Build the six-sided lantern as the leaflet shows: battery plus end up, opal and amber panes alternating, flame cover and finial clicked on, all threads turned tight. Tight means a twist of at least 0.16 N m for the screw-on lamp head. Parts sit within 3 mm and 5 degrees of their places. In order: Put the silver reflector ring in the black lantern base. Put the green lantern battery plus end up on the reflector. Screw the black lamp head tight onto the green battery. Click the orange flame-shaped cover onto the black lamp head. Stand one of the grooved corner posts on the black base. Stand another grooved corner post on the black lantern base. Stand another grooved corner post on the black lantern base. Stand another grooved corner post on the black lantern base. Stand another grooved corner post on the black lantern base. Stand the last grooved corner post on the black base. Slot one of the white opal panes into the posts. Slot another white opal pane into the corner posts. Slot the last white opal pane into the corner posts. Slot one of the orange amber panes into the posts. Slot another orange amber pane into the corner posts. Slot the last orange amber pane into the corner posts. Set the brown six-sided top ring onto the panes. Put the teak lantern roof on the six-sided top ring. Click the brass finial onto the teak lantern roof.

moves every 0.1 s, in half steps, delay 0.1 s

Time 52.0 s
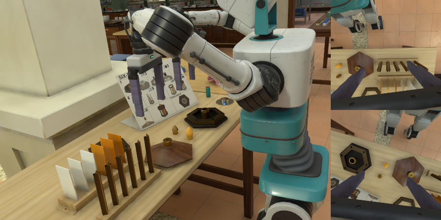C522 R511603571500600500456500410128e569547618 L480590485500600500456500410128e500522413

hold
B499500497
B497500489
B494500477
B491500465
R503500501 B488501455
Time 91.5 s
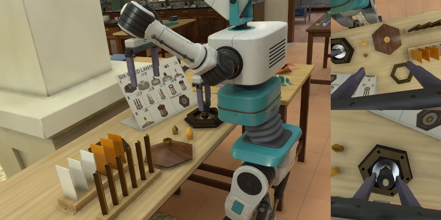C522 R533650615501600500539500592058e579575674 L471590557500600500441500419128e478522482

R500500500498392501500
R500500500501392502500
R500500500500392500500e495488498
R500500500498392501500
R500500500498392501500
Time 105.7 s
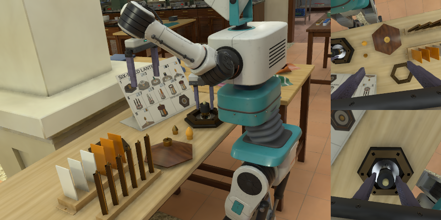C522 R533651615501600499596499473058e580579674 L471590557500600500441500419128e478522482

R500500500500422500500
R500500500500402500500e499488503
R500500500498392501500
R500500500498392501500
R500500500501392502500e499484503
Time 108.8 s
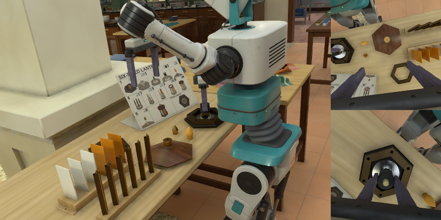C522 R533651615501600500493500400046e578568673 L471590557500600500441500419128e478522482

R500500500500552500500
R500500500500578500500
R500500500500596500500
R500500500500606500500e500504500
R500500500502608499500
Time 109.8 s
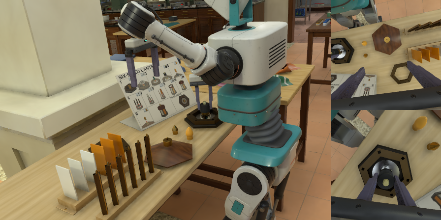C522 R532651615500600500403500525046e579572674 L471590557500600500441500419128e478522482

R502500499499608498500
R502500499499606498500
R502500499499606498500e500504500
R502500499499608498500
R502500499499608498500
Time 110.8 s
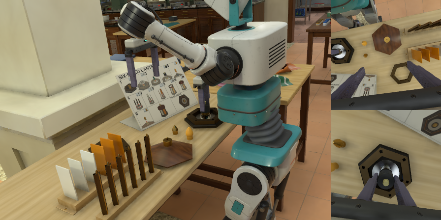C522 R532651615500600501565500576046e579576674 L471590557500600500441500419128e478522482

R502498499497604499500
R502498499497588499500
R502498499497570499500
R502498499499554498500e500500500
R502498499499544498500
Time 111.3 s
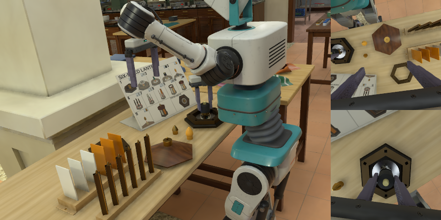C522 R533651615500600500599500511046e579579674 L471590557500600500441500419128e478522482

R502498499500534500500
R502498499500524500500
R502498499499514498500
hold
hold
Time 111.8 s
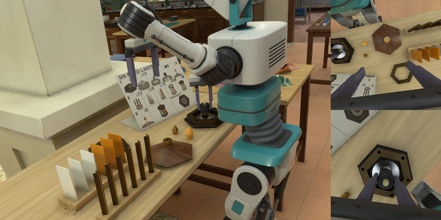C522 R533651615500600500600500493046e580579673 L471590557500600500441500419128e478522482

R502498499500502500515
hold
hold
hold
R498500501
hold
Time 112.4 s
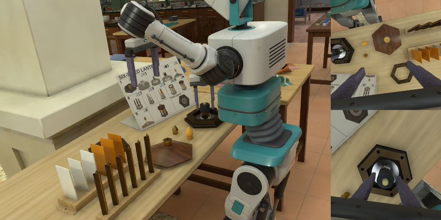C522 R533651615500600500600500492061e580579673 L471590557500600500441500419128e478522482

hold
hold
R500482500
R500460500
R501440502
R504430505
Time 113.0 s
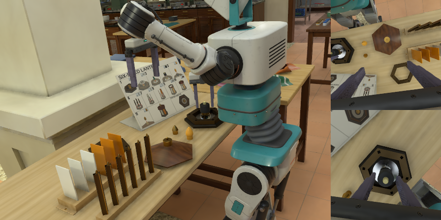C522 R533645615500600500600500492061e580575674 L471590557500600500441500419128e478522482

R515430522
R529438544
R547454571
R560472589e623484522
R566488597
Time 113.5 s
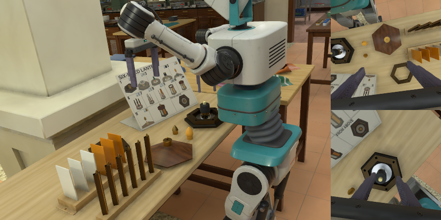C522 R541629627500600500600500492061e599568679 L471590557500600500441500419128e478522482

R567500599
R568508598
R567512599
R564512594
R558510585
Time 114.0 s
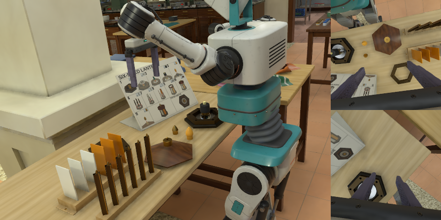C522 R559630654500600499600500492061e633570674 L471590557500600500441500419128e478522482

R544508565
R528506544
R513504523
hold
R500500500
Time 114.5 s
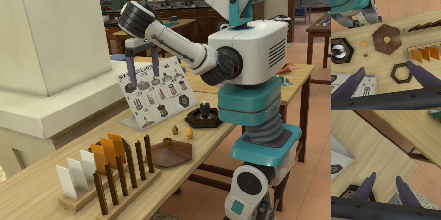C522 R568632667500600500600500492061e643570670 L471590557500600500441500419128e478522482

hold
B499500499
B493500489
B481500473
R504498500 L504498500 B469501456
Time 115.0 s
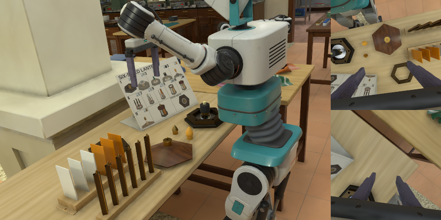C522 R572632666501600500599499490061e650570666 L472590558500600500439500421128e479522484

R508498498 B462502444
B460502441
L498500501 B464502447
B472501459
B485501477
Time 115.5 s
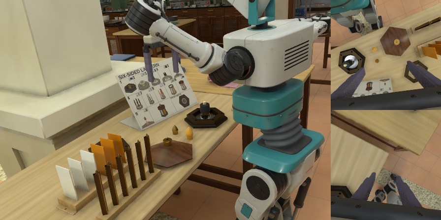C522 R611632652500600500596500470061e687570636 L493590566500600500425500434128e483522492

R496502502
R493502503 L494504501
hold
hold
hold
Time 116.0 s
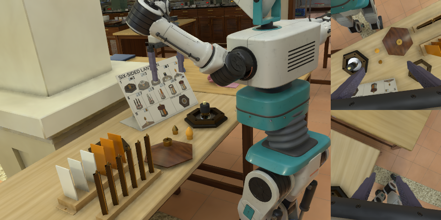C522 R615632650500600500595500468061e688570635 L494590567500600500423500436128e483522492

hold
hold
hold
L496498497
L488498493501498502500
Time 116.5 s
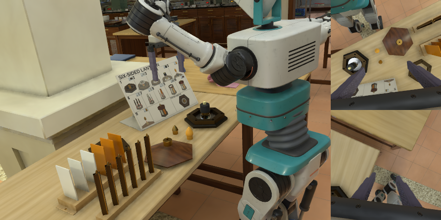C522 R615632650500600500595500468061e688570635 L494590567500600500423500436128e483522492

L481498487501494502500e504500480
L475496479501494502500e505500473
L468494475504492503500e503502465
L461496470504490503500e505504458
L458496462504490503500e507508455
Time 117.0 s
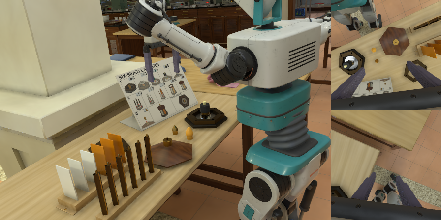C522 R615632650500600500595500468061e688570635 L488589562498600502427500432128e484523484

L456498459504488503500e507514450
L456500454505488502500e508518446
L458504449504488500500e508522441
L462508447505490497500e509528440
L465516448507490497500e508538441
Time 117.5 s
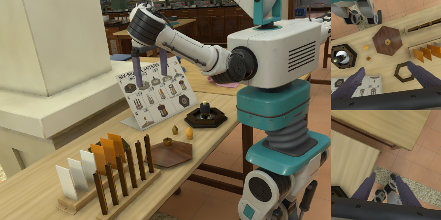C522 R615632650500600500595500468061e688570635 L476589549497600507435503424128e486529468

L470522450506492495500e507544444
L478528453508494494500e505550449
L487534462509496491500e502556453
L495542471508500489500e497564461
L502548481508506489500e495566471
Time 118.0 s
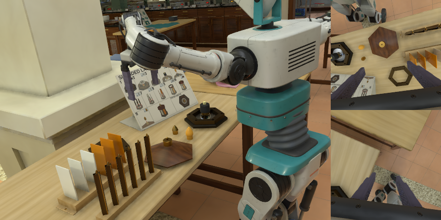C522 R615632650500600500595500468061e688570635 L470597537504599516440515422128e486545454

L511550495508510489500e491568482
L520550506510514489500e488570493
L528550518509518487500e483572501
L536548529508524489500e475572516
L545546539507528492500e475572527
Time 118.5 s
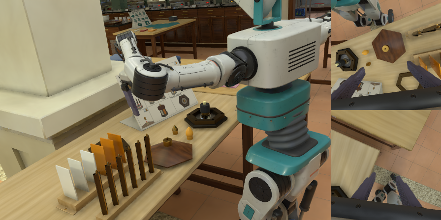C522 R615632650500600500595500468061e688570635 L475610539518595524432529432128e482565453

L548538546508530494500
L551532551507534497500e468570550
L552528553506538499500e470524554
L556522553506540504500e472510553
L557516551505540506500e472510562
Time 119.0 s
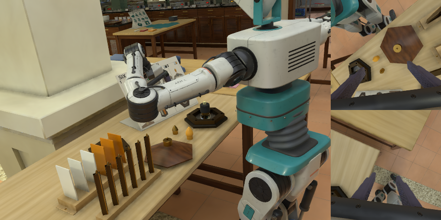C522 R615632650500600500595500468061e688570635 L488620552529593522416535459128e474578466

L554514543502540508500e472510568
L547510540501540511500e475502569
L543510535501538513500e480490565
L538508529501536515500e483484563
L531506523499534516500e486480560
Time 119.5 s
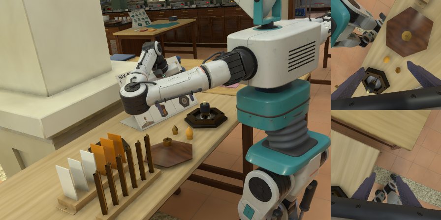C522 R615632650501600500595499468061e688570635 L502623563525596513404526494128e468578485

L525504519497532517500e489476556
L520504515497530517500e492474554
L516504510497526517500e494470545
L510502506497522517500e496470539
L504500505496520515500e499474536
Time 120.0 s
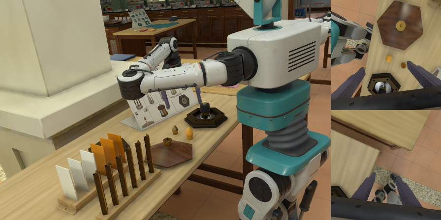C522 R615632650500600500595500468061e688570635 L508624567512599504403511521128e466570499

L502502504495516513500e500474529
L500502504496514511500
L499500503497510508500e501484515
L498500501499506507500
L500500500500504504500
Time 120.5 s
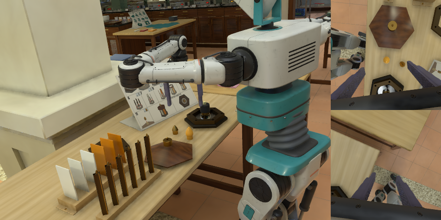C522 R615632650500600500595500468061e688570635 L508625568501600500406501533128e466565505

hold
hold
hold
L504522503500500500460
L506548508500500500460
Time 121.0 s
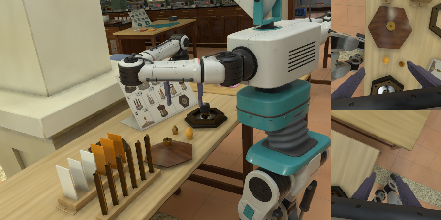C522 R615632650500600500595500468061e688570635 L508626568500600500406500535128e466566506

Re502500499 L509578514500500500460e501530515
Re500498500 L509596518502500499460e501538517
L506586513502500499465
L503560505
L501530502
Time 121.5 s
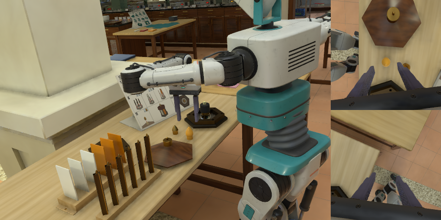C522 R615632650500600500595500468061e688570635 L510647571500600500406500535059e467575510

L501510502
L501500502500500500500
hold
hold
hold
L499520498
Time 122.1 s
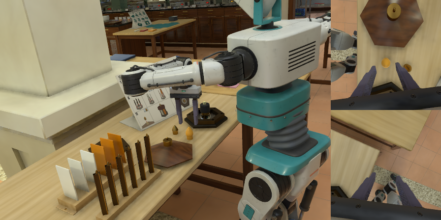C522 R615632650500600500595500468061e688570635 L510648571500600500406500535059e467576510

L499542498
L499558498
L500562500
L500552500
L500536500
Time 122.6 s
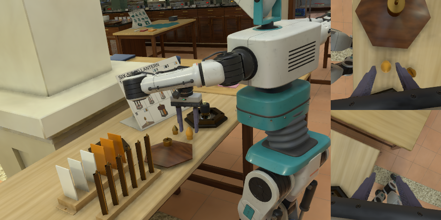C522 R615632650500600500595500468061e688570635 L510661571500600500406500535059e468582510

L499518498
hold
L500500500
L498500501500500500463
hold
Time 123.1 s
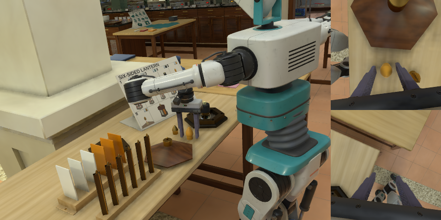C522 R615632650500600500595500468061e688570635 L510665571500600500406500535059e468584510

hold
hold
hold
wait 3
L502476504
L508452512e497474512
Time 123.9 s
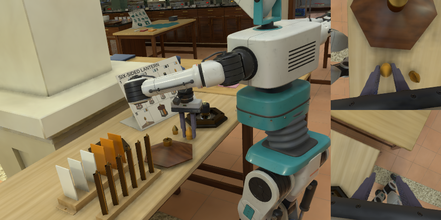C522 R615632650500600500595500468061e688570635 L510664571500600500406500535033e468583510

L520432537e504468547
L533420566e513468578
L545418587500498500500e521464596
L550420596500498500500
L552428601500498500500
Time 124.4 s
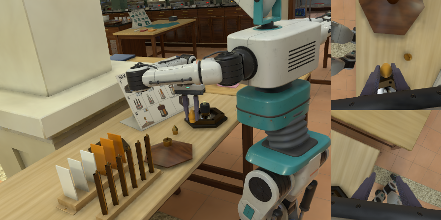C522 R615632650501600500595499468061e688570635 L516646584500600500406500534033e470575525

L555438602500498500500
L553460599
L547484591502498499500
L529508562
L513524532
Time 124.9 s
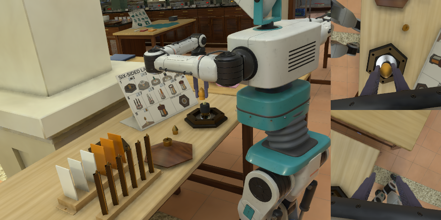C522 R615632650500600500595500468061e688570635 L532633612500600498405501532033e487570553

L503522512
L501512502
L500504500
hold
hold
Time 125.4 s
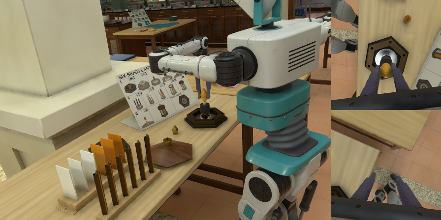C522 R615632650500600500595500468061e688570635 L532637615500600500405501532033e488571554

hold
L500502500
L500506500
L500510500
L500510500
L500510500e500498500
L500510500
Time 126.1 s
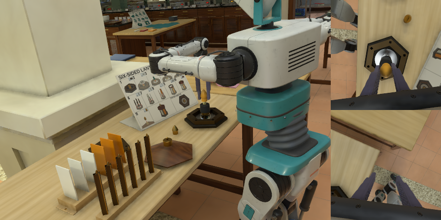C522 R615632650500600500595500468061e688570635 L532638615500600500405501532033e488572554

L500510500
L500512500
L500510500
L500506500
hold
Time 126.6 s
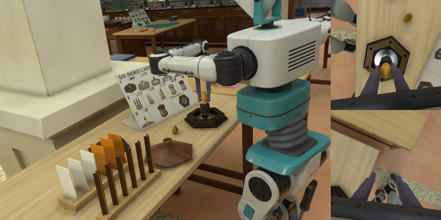C522 R615632650500600500595500468061e688569635 L533641615501600500405501532033e488573554

hold
L500504500
L500508500
L500510500
L500512500
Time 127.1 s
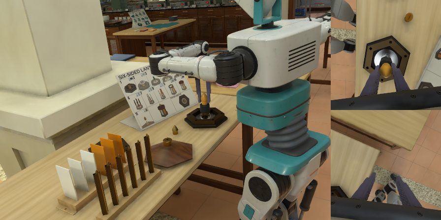C522 R615632650500600500595500468061e688569635 L533642615500600500405500532033e488573554

L500514500
L500516500
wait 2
L500510500
L500506500
L500502500
L500498500
L500496500
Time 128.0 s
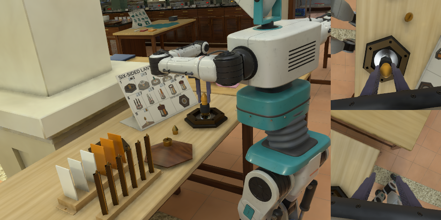C522 R615632650500600500595500468061e688570635 L532642615500600500405500532033e488574554

hold
hold
L500500500
hold
hold
hold
L500500500500500500515
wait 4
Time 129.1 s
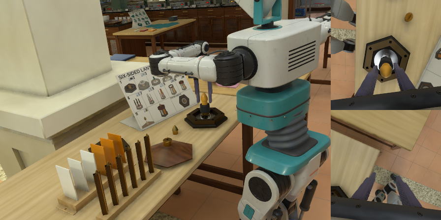C522 R615632650500600500595500468061e688569635 L532642615500600500405500532048e488574554

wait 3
L500478500
L499452498
L499430498
L497418495498498501486
L488422479498500501500
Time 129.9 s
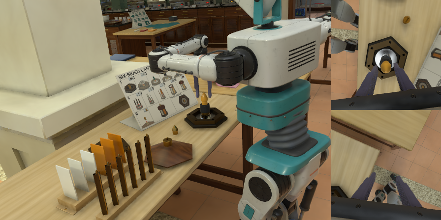C522 R615632650500600500595500468061e688569635 L532631614500600500405500532048e488567554

L475434456500502500500
L459448427500504500500e453472438
L448460403500506500500
L444474390497508499500
L443484388497508499500
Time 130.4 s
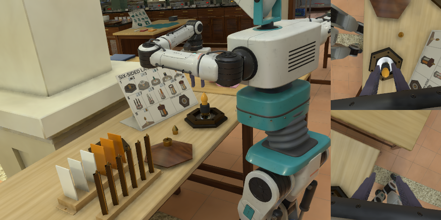C522 R615632650500600500595500468061e688570635 L522615597500600501406499535034e475562535

L441492389497508499500
L440498387497508499500
L440504387498508501500e475510372
L440506387498510501500e488508362
L440506387497510499500e502510360
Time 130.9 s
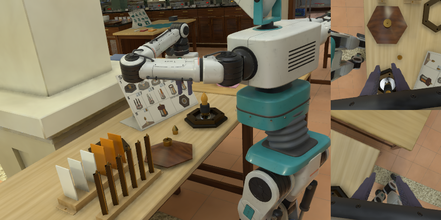C522 R615632650500600500595500468061e688569635 L506614566500600501409499542034e466564500

L440506387496508500500e515516358
L440502387498508501500e533512359
L442500386498508501500e548512358
L440492387498508501500e561506367
L438490388497508499500e572506380
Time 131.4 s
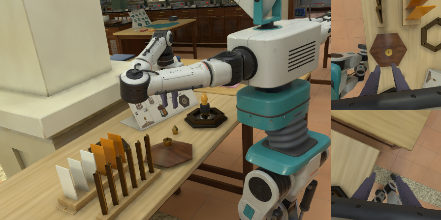C522 R615632650500600500595500468061e688569635 L490614536500600501413499549034e477567461

L438490388497508499500e577508395
L440492391498508501500e578510412
L445500402498506501500e570508432
L453512418498504501500e560506450
L469524448e541502465
